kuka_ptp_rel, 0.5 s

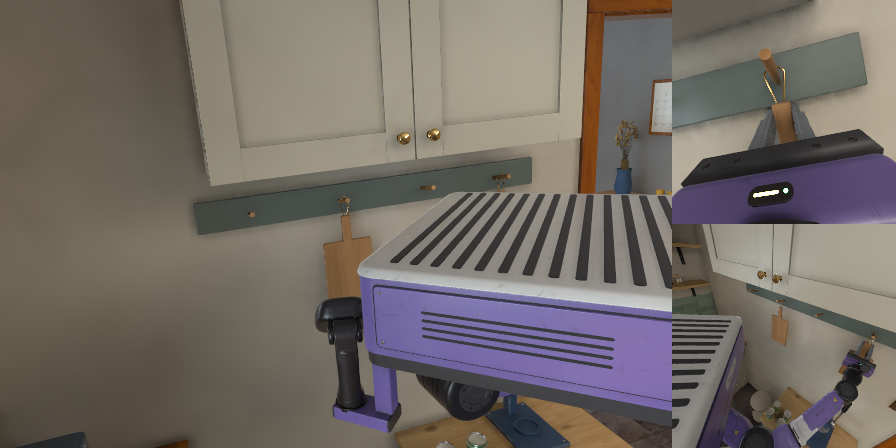R joints 130 87 -71 68 -4 18 -90, 375 -800 1531, 68 -67 31, -70 -71 0, 28. Torso joints 549. Camera 97 776 1888, 48 -84 -26, -88 -47 -9

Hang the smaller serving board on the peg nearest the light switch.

PTP_REL {A1 0.14, A2 -0.05, A3 -0.04, A4 0.17, A5 0.01, A6 -0.06, A7 0.07}
GRIP(59.6)
